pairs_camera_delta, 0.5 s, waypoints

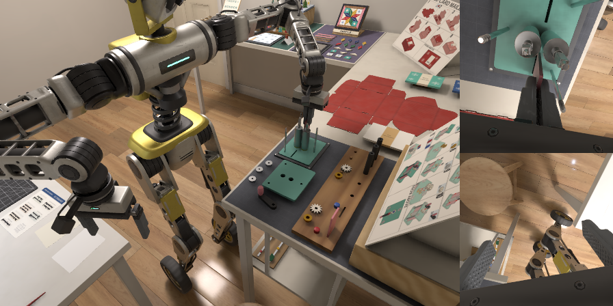R -242 169 633, 8 76 65, -99 -2 14, 110. L 280 -115 1047, 7 75 65, -79 -36 50, 3. Base. Camera 715, -8 -76 -65

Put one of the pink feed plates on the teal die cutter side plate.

R: position x=+0 y=+0 z=+0 | L: position x=+11 y=+13 z=-10 rotation rx=+11.5 ry=-4.7 rz=+4.5 grip=-3 | base forward=+0 left=+0 turn_left=+0.0
